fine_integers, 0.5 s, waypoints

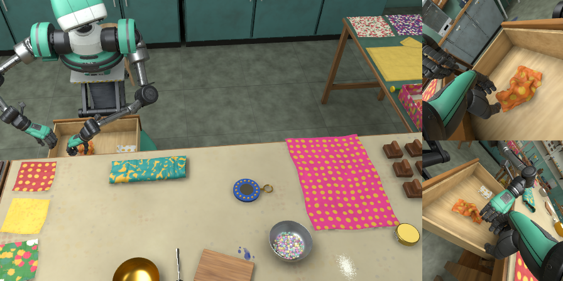R 474 -201 868, 8 0 -100, 4 100 0, 30, tips 15 24 124, 21 69 125, 4 69 125, -13 70 121, -28 72 109. L 460 -71 779, 7 -2 -100, 28 96 0, 30, tips 15 -24 124, 21 -69 126, 4 -69 125, -12 -70 122, -27 -72 109. Base. Camera 1759 421 2270, -66 8 -75, 10 99 1
47411,-20119,86827,585,30608,-3,3020,1500,2404,12398,2092,6930,12528,358,6917,12516,-1265,6955,12134,-2801,7154,10933,46048,-7071,77890,4320,30386,-197,2997,1489,-2404,12391,2066,-6913,12567,355,-6889,12500,-1249,-6950,12176,-2727,-7208,10948,0,0,0

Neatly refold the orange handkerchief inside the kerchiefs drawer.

47415,-20105,86854,583,30758,74,3055,1517,2412,12400,2089,6924,12530,359,6875,12521,-1262,6961,12131,-2796,7172,10934,46411,-8856,74608,5287,30210,-221,3049,1425,-2460,12425,2062,-6907,12569,357,-6896,12497,-1247,-6969,12181,-2721,-7226,10948,-35,64,3
